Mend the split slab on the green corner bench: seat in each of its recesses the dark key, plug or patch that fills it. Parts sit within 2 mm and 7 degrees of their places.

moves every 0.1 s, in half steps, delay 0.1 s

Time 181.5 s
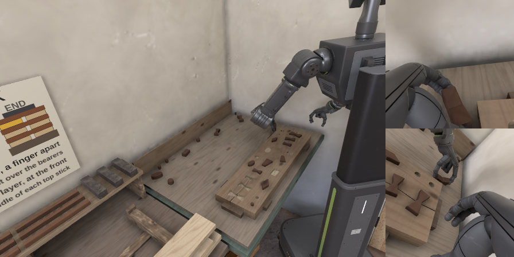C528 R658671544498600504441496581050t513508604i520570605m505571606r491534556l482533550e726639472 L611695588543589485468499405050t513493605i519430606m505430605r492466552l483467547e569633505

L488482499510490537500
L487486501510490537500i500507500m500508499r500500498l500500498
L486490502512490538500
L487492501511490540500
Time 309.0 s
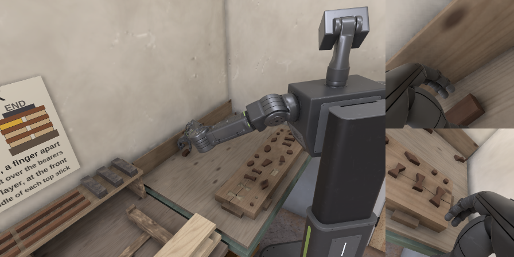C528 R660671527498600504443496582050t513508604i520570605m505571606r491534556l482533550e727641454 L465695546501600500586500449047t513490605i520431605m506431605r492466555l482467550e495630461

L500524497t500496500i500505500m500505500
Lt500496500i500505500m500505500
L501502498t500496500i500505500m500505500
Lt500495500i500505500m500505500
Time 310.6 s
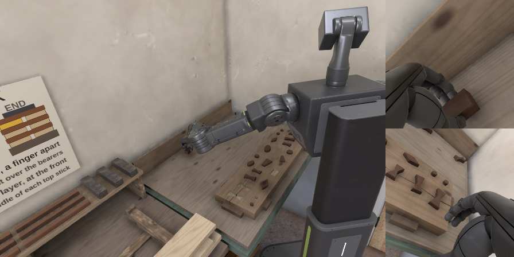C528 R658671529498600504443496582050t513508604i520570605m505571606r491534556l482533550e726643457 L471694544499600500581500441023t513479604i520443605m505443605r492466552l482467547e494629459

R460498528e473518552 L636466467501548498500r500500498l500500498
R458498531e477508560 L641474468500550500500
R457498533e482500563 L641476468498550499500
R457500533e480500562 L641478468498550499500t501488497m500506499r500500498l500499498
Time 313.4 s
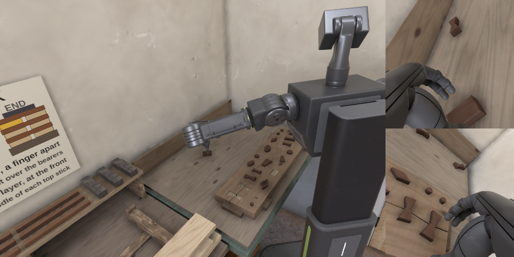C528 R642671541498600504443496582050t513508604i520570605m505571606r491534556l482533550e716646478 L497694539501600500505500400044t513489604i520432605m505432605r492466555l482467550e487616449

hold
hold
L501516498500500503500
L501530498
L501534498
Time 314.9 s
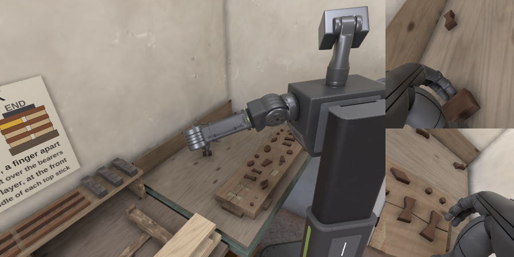C528 R642671541498600504443496582050t513508604i520570605m505571606r491534556l482533550e716646478 L497700539499600500505500400040t513487605i520435606m505434605r492466555l482467550e489620450

Lt500495500i500506500m500505500
Li500505500m500505500
Lt500496500i500506500m500505500
Lt500495500i500506500m500505500
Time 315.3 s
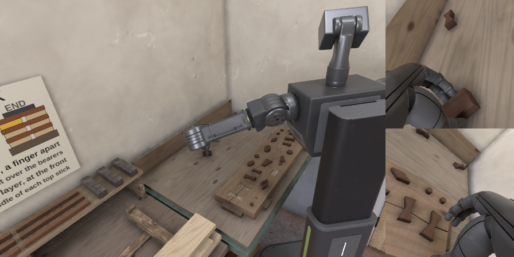C528 R642671541498600504443496582050t513508604i520570605m505571606r491534556l482533550e716646478 L497700539499600500505500400028t513481605i520441606m505440605r492466555l482467550e489620450

Lt500499500i500501500m500505500
Lt500495499i500503499m500502499
Lt501489497i499505498m500503498r500500498l500500498
Lt501483495i499508498m500505497l501500498
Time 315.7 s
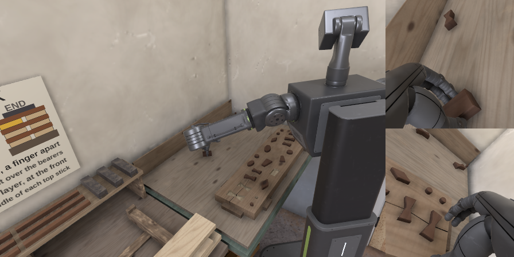C528 R642671541498600504443496582050t513508604i520570605m505571606r491534556l482533550e716646478 L497700539499600500505500400025t513481605i520443606m505443606r492466555l482467550e489620450

R496498502 L508484499t501483495m500507497r500500497
R489498509e490500517 L523454499i499509498l501499498
R478498517e485496531 L553434501r500500498l501500498
R472500522e480496538 L588430504t501485496r500500498
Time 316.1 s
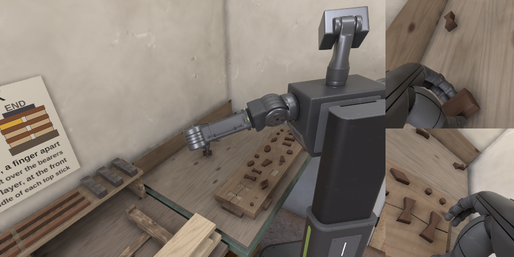C528 R641671541498600504443496582050t513508604i520570605m505571606r491534556l482533550e716646479 L498698539499600500505500400023t513479604i520443606m505443605r492466553l483467548e488619450

R469498522e475500539 L620440504r500500498l500500498
R471498523e476500534 L634448505
R476498520e481496530 L639454506r500500498l500500498
R480498515e486492527 L639456506
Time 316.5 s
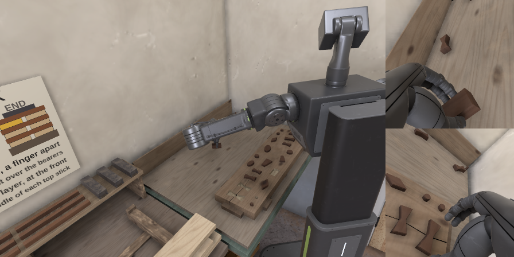C528 R636671545498600504443496582050t513508604i520570605m505571606r491534556l482533550e712646485 L515687540499600500505500400023t513479604i520444606m505443605r492466551l483467546e488619450

R486498510e492494521 L639456506i499509497r500500498l500500498
Re496496512 L639458506
L627462505
L606468502t502484496r499499499l500499499
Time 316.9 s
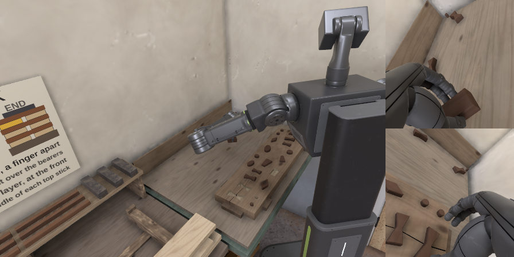C528 R633671548498600504443496582050t513508604i520570605m505571606r491534556l482533550e710645489 L535681540499600500505500400023t513479604i520444606m505443605r492466549l482467544e494629457

L573478501
L542486500
hold
L504498498
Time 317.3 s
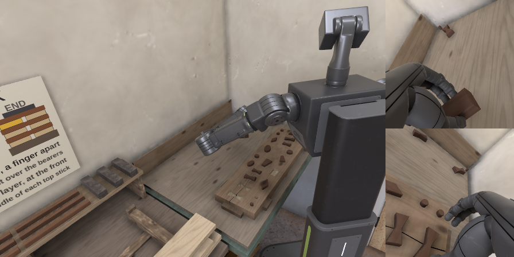C528 R633671548498600504443495582050t513508604i520570605m505571606r491534556l482533550e710645489 L552676541499600500505500400023t513479604i520444605m505443605r492466548l482466543e500637464

Lr500499499l500499500
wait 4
L500500497
hold
hold
hold
B500500501
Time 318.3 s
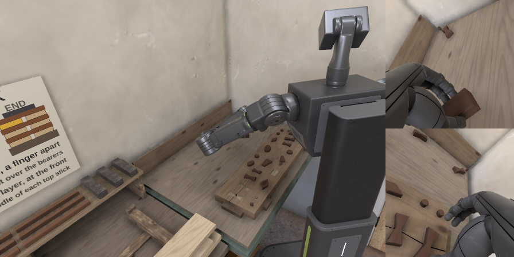C528 R633671548498600504443495582050t513508604i520570605m505571606r491534556l482533550e711645489 L553676541499600500505500400023t513479604i520444605m505443605r491465547l482465543e500637464

B500498506
B499496512
B499494519
B499493525
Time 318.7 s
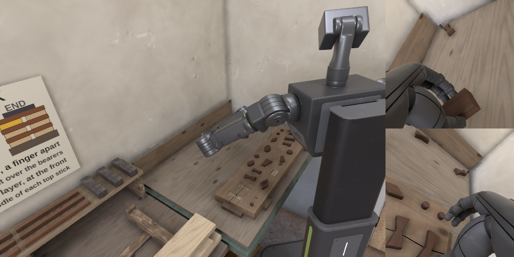C528 R631671548498600504441496581050t513508604i520570605m505571606r491534556l482533550e710645490 L552676540499600500507500400023t513479604i520444605m505443605r491465547l482465543e501637462

B499490531
B498488537
B498486544
B498485550
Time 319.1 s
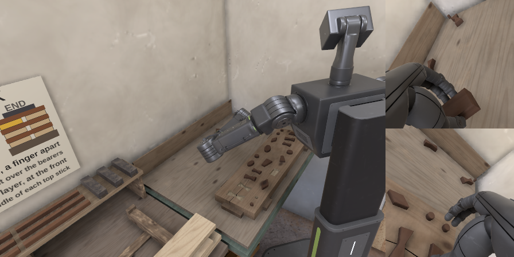C528 R625671549497600504434496575050t513508604i520570605m505571606r491534556l482533550e709645498 L546676533499600500516500401023t513479604i520444605m505443605r491465547l482465543e502637452

B498483555
B498482559
B498480564
B498479569
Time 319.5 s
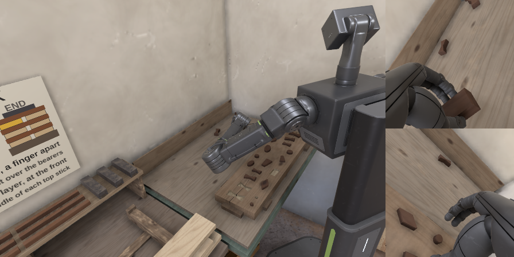C528 R614671549497600503424496565050t513508604i520570605m505571606r491534556l482533550e704645512 L538676522499600500530500405023t513479604i520444605m505443605r491465547l482465543e507637435

B498477573
L501498498t503484496r500499500 B498476577
B498475580
B498475583
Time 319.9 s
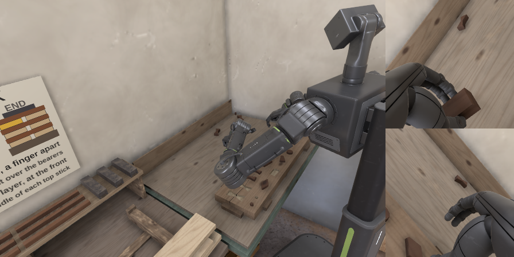C528 R597671546496600502411496545050t513508604i520570605m505571606r491534556l482533550e694645528 L529676502499600500551500414023t513479604i520444605m505443605r492464547l482465543e517637413

B497474585
B497473587
B497472589
B498472590
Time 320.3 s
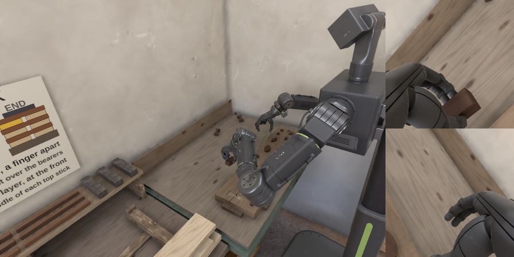C528 R580671538496600501403496522050t513508604i520570605m505571606r491534556l482533550e679645545 L525676479500600500571500429023t514479605i520444605m505443605r492464547l482465543e535637390

B498472590
B498472590
B498472590
B498473589
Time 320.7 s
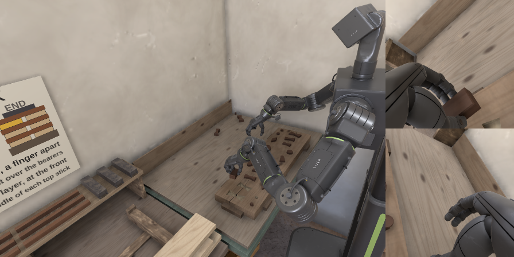C528 R565671526496600500400496497050t513508604i520570605m505571606r491534556l482533550e659645558 L527676455500600499586500450023t514479605i520444605m505443605r492464547l482465543e559637371

B498473587
B497474585
B497475582
B498476580
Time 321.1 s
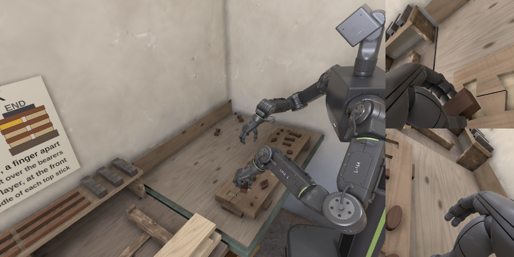C528 R553671511496600499404496472050t513508604i520570605m505571606r491534556l482533550e636645565 L534676433500600499596500473023t514479605i520444605m505443605r492464547l482465543e587637360

Lt500484496 B498476576
B498477573
B498479569
B498480565
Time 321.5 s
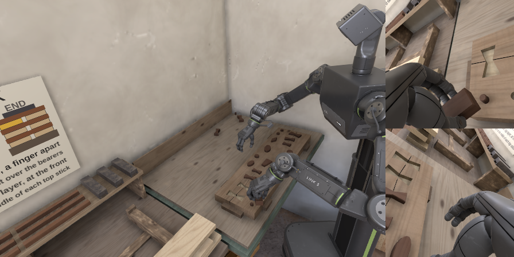C528 R547671496496600498412496452050t513508604i520570605m505571606r491534556l482533550e616645567 L545676416500600499600500494023t513479605i520444605m505443605r492464547l482465543e613637356

B498481559
B498483554
B498485549
B498487543
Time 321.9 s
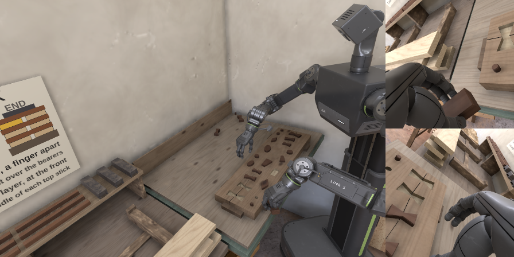C528 R544671484496600497422495438050t513508604i520570605m505571606r491534556l482533550e600645565 L556676405500600499599500511023t513479605i520444605m505443605r492464547l482465543e634637356

B498489537
B499491531
B499492525
B499494518
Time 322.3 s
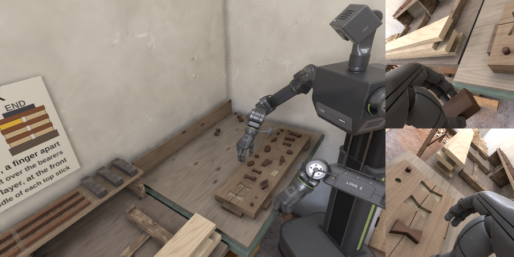C528 R544671476497600497428495430050t513508604i520570605m505571606r491534556l482533550e590645562 L563676398500600499598500521023t513479605i520444605m505443605r492464547l482465543e647637359

B499496512
hold
hold
hold
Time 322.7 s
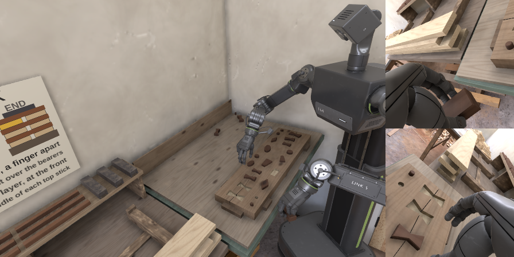C528 R544671474497600497431495428050t513508604i520570605m505571606r491534556l482533550e586645561 L565676397500600499597500524023t513479605i520444605m505443605r492464547l482465543e651637360

R496504534500508500500t500506500i500495500m500495500 L505502521500508500500
R487510570500516500500 L509504546500516500500
R480516606500526500500i500495500m500495500 L513508571500524500500
R476520623501530498500t500501500i500499500m500499499 L516510585500530500500
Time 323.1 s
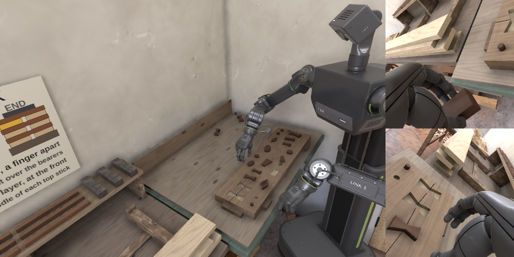C528 R542672481497600497427496432042t513512604i520566605m505567606r491534556l482533550e588644565 L566676401500600499598500519023t513479605i520444605m505443605r492464547l482465543e651638360

R476522630501532498500t500505500i500497500m500497499r500500499l501500499 L515512592500532500500t502484496
R475522632501532498500t500501500i500498500m500498500r501500500l501500500 L515512592500534500500
R475522632503532500500t500503500m500498500 L515512592500534500500
R475520632503532500500t500508499i500495499m500495499r500500498l500500499 L515512592502534501500
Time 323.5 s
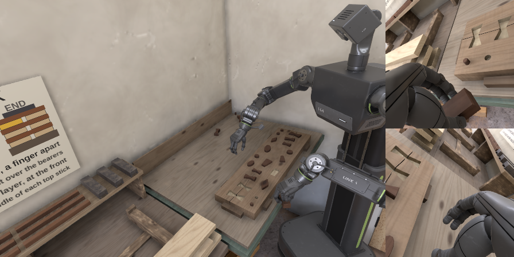C528 R538675503497600498415496447036t513515604i520564605m505564605r492534555l482533550e597636579 L568679416500600499600500500023t513479605i520444605m505443605r492464547l482465543e648642364

R473520633503534500500t500502500i500499500m500499500r499500500l500501500 L517512593502534501500
R473520633501534498500t499499500i500501500l500501500 L517512593502534501500
R475520632500534500500r500500501l500500501 L517512593501536498500
R473520631500532500500i500501500 L515512592501536498500
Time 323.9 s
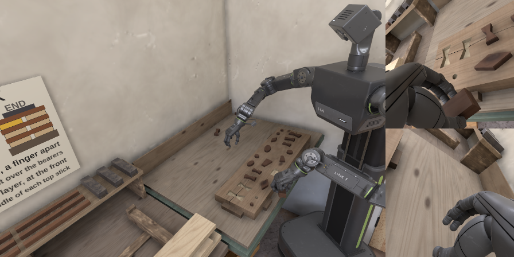C528 R534679522498600499408497462031t513518604i520562605m505562605r491534555l482533550e603624590 L571681430499600499598500483023t513479605i520444605m505443605r492464547l482465543e644647370

R473520631503532500500 L515512592500534500500e462520537
R473520631501532498500 L517514593500534500500
R475520632501534498500 L515512592502534501500
R475520632501534498500 L517512590503534500500
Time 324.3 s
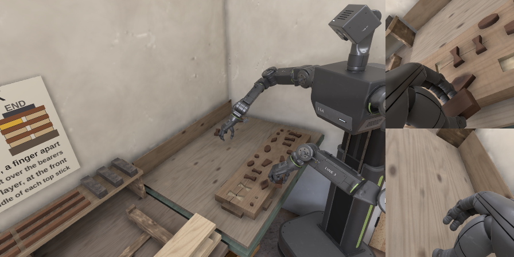C528 R528683548498600499402498482035t512516604i520563605m505563605r492534555l482533550e606612595 L573683448500600499592500460023t513479605i520444605m505443605r492464547l482465543e638651376

R475520632503534500500 L518512592503534500500
R476520630503532500500 L517512590500534500500
R476520630502532501500 L517512586500532500500
R475522632500532500500 L515510579500530500500
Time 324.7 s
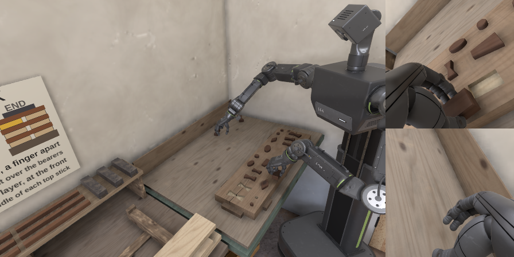C528 R524687570499600500400499502035t512516604i520563605m505563605r492534555l482533550e606605597 L576686464500600499582500443023t513479605i520444605m505443605r492464547l482465543e632654384

R476522630501532498500 L513508564502524501500
R476522623501532498500 L510504549502518501500
R481522602501528498500 L506502529502512501500
R486520578502522501500
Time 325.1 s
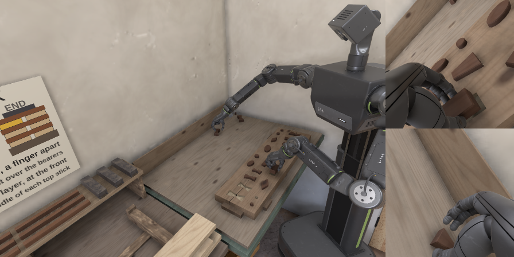C528 R519691592500600499402500520035t512516604i520563605m505563605r492534555l482533550e607608596 L578687475500600499574500432023t513479605i520444605m505443605r492464547l482465543e627656391

R492514546 L503500502
R498508520
hold
hold
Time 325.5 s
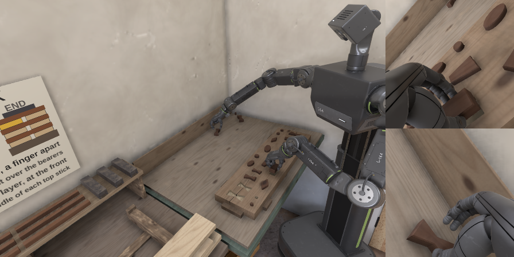C528 R518694601499600500404500528035t512516604i520563605m505563605r492534555l482533550e606614595 L578687476499600500572500431023t513479605i520444605m505443605r492464547l482465543e626656392

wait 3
R503496495 L502498497
hold
R503494495
R502496497
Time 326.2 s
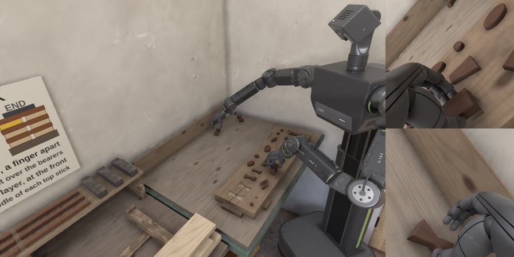C528 R518694600499600500404499528035t512516604i520563605m505563605r492534555l482533550e606614595 L578687475500600500572500431023t513479605i520444605m505443605r492464547l482465543e627656392

hold
hold
L502506497500500497500
L501514496
L501516496500498497500
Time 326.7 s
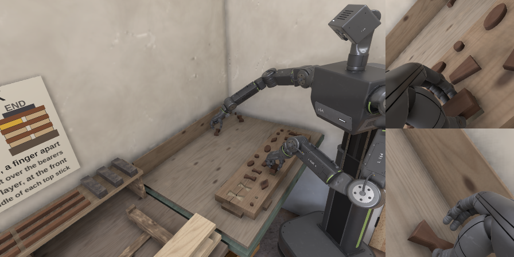C528 R518693600499600500404499528035t512516604i520563605m505563605r492534555l482533550e606614595 L578687475500600500572500431023t513479605i520444605m505443605r492464547l482465543e627656392

L500516497m500506499
L501514498
L503512500
L503508500
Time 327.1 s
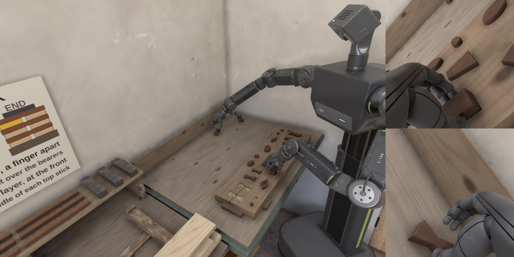C528 R518693600499600500404499528035t512516604i520563605m505563605r492534555l482533550e606614595 L577690475501600500573499431023t513479605i520444605m505443605r492464547l482465543e627657392

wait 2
L501502498t502487497i499507498m500505498
L501500498t501496499i500502499m500502499
Lt500501500i500499500m500499500
L504498498t500501500i500499500m500499500
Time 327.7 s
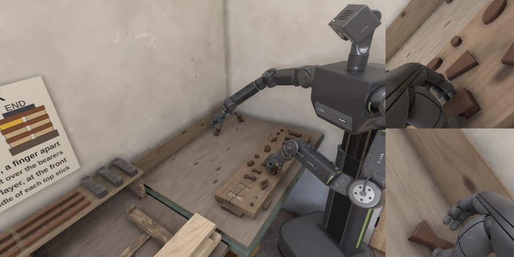C528 R518693600499600500404499528035t512516604i520563605m505563605r492534555l482533550e606614595 L577691475501600500573499431024t513480605i520444605m506443605r492464547l482465543e627657392

L504492498t500502500i500498500m500498500
L504484498t500502500i500497500m500497500
L500472500t500505500i500494500m500493500r500501501l500501501
L495464504502500501500t500510500i500489500m500489500r500500503l500500502
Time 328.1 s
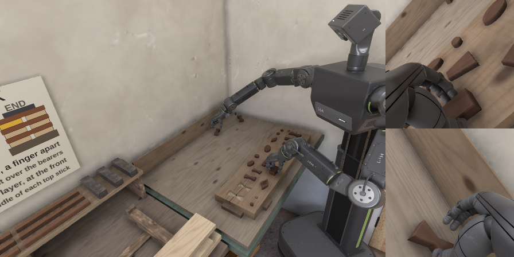C528 R517693600499600500404499528035t512516604i520563605m505563605r492534555l482533550e606614595 L578690475501600500573499431028t513482605i520441605m506441605r492464547l482465543e627657392

L476470520505500506500i500490500m500490500r500502505l500501503
L460484533511500513500t499506500r500501503l501502503
L463496530r500502504l501502504
L480500518506500509500l500500503
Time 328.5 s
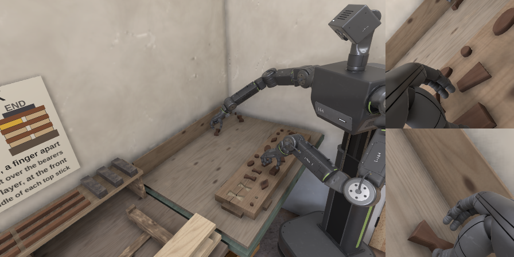C528 R518693600499600500404499528035t512516604i520563605m505563605r492534555l482533550e606614595 L573685479497600503573504431049t513491605i520430605m506430606r492466551l482467546e624656394

Lr500501503l500500503
hold
hold
Lr500499501
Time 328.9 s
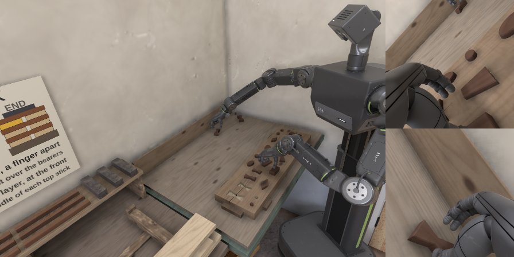C528 R518693600499600500404499527035t512516604i520563605m505563605r492534555l482533550e606614595 L571685480495600504573507432050t512492605i520430605m506429606r492467555l482467550e624657396

L501502498
L503506500
L504514498501500498500e500498497
L502522497
L501526496
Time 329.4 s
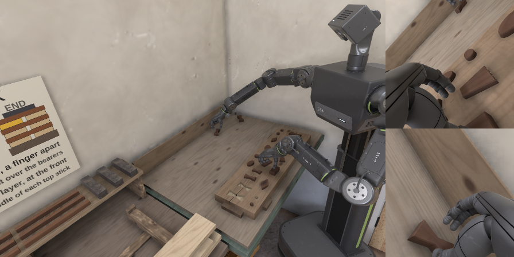C528 R517693600499600500404499528035t512516604i520563605m505563605r492534555l482533550e606614595 L571687480495600505573507432050t512492605i520430605m506429606r492466555l482467550e624657396

L501534496
L501534498t501498500
L501534498
hold
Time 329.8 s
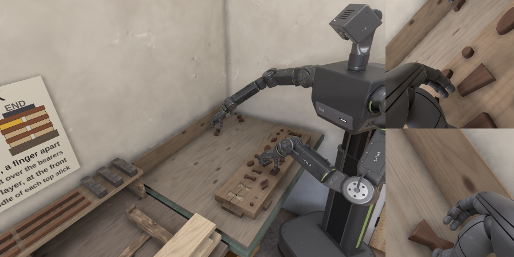C528 R518693600499600500404499528035t512516604i520563605m505563605r492534555l482533550e606614595 L571688480496600504573506432052t512494604i520430605m506429606r492466555l482467550e624656396

Lt501496501
Lt501495501
L501522496504500505500
Lt501495501
Lt501494501
Lt501494502
